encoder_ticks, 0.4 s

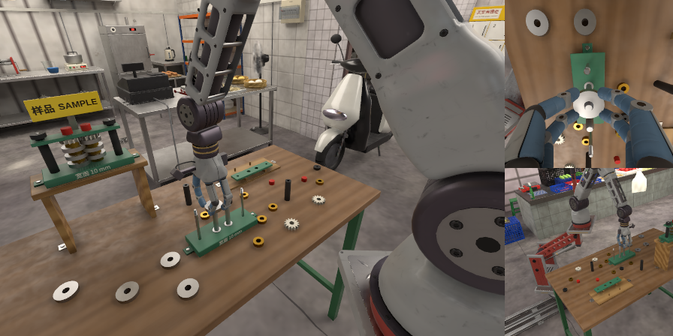R joints 38 33 118 -1 30 12, 637 -300 114, -1 -1 -100, 66 -75 0, 25, tips 19 -20 146, 18 21 146, -18 23 146, -18 -23 146. Torso joints 460. Base. Camera 501 223 516, 5 -87 -49, -100 -5 -2
2481,2424,3385,2034,2384,2180,25,19,-20,146,18,21,146,-18,23,146,-18,-23,146,460,0,0,2048

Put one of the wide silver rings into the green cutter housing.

2481,2494,3385,2031,2314,2184,10,17,-5,140,20,-1,137,-16,-2,136,-16,2,136,460,0,0,2048
